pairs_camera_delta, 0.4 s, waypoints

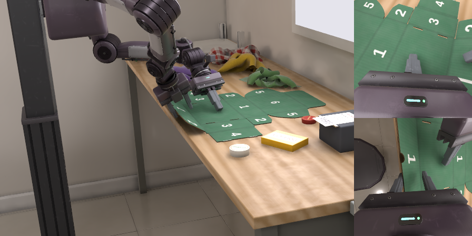R 17 -29 1816, 33 65 69, 87 -50 5, 46. L 143 -38 1885, 41 84 -36, -87 24 -43, 0. Base. Camera 585, -7 -95 -31

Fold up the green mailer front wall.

R: position x=+34 y=-5 z=+7 rotation rx=-2.9 ry=-3.4 rz=+11.8 grip=-30 | L: position x=-5 y=+17 z=+3 rotation rx=+1.2 ry=-0.6 rz=+1.6 | base forward=+0 left=+0 turn_left=+0.0
